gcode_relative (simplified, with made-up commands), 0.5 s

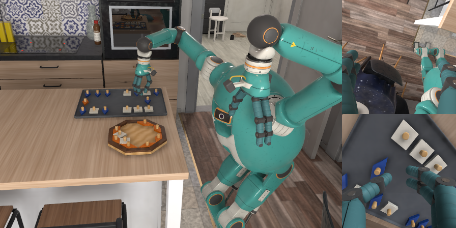R 404 -352 82, 6 2 -100, 86 50 6, 23, tips 0 -20 145, 12 19 146, -12 19 146. L 336 425 321, 0 0 -100, 0 -100 0, 126, tips 0 75 145, 12 -74 147, -12 -74 147. Base. Camera 752 968 702, -31 -82 -48, -94 34 3

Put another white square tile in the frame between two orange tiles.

T1 G91 G1 X-48.6 Y-100.2 Z-8.1 A0.5 B0.6 C1.1 S22.6
